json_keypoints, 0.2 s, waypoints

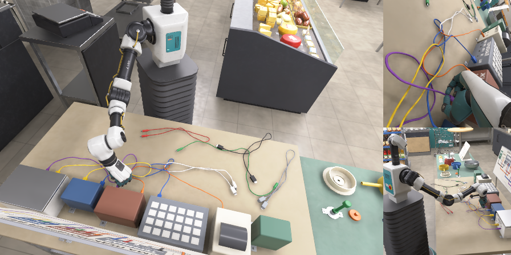R 551 -493 30, 2 -35 -94, 63 74 -26, 0, tips 17 37 107, 19 54 108, 6 44 67, -10 42 60, -21 40 54. Base. Camera 1049 -466 910, -55 36 -75, 48 87 7
{"arm": {"points": [547.8, -451.3, 142.9, 544.3, -500.4, 33.0, 556.8, -485.7, 27.8], "thumb": [17.3, 37.2, 106.6], "index": [19.1, 53.6, 108.3], "middle": [6.4, 44.2, 67.2], "ring": [-10.1, 41.7, 59.6], "little": [-21.2, 40.3, 54.1]}, "base": [0.0, 0.0, 0.000]}

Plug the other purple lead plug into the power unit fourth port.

{"arm": {"points": [552.7, -459.0, 143.7, 549.1, -508.1, 33.8, 561.7, -493.4, 28.7], "thumb": [17.5, 40.2, 104.9], "index": [19.6, 50.4, 106.6], "middle": [6.4, 44.3, 67.5], "ring": [-10.2, 42.1, 58.6], "little": [-20.9, 40.6, 53.9]}, "base": [0.1, 0.0, 0.000]}
